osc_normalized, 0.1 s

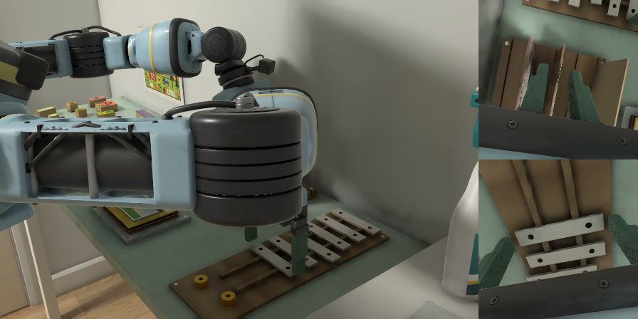R 475 -297 818, 1 0 -100, -1 100 0, 110. L 601 -106 905, 2 -50 -87, -100 0 -3, 24. Base. Camera 40 -853 1278, 52 76 -39, 81 -58 -5

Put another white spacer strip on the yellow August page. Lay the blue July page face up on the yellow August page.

[0.000, -0.001, -0.020, 0.000, 0.000, 0.000, -1.00, 0.002, 0.001, -0.028, 0.000, 0.000, 0.000, 0.57, 0.000, 0.000, 0.000]
